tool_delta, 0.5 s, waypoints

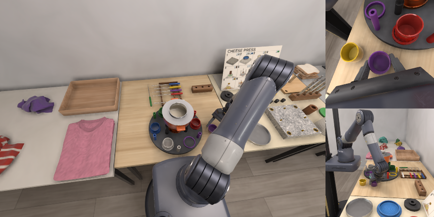R 310 738 371, -46 82 -35, -60 0 80, 57. Base. Head -7 54. Camera 765, 0 81 58, 100 0 0

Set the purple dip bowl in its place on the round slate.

R544502480494500509488 B500500500
